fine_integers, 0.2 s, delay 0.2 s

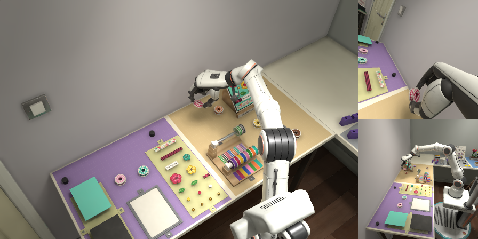R 736 -83 976, 17 19 -97, 70 66 25, 25, tips 21 35 176, 22 97 178, 9 64 89, -15 61 80, -31 59 72. Base. Camera -205 461 2147, 58 -27 -77, -43 -90 0
73557,-8258,97554,11973,27925,3721,2474,2149,3451,17633,2185,9667,17790,893,6443,8897,-1460,6074,7952,-3111,5927,7228,0,0,0

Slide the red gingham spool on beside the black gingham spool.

70161,-15519,99659,14616,28551,6725,926,2235,4375,17514,2264,8829,17637,897,6374,8977,-1496,6125,7917,-3043,5919,7224,0,-7,-1
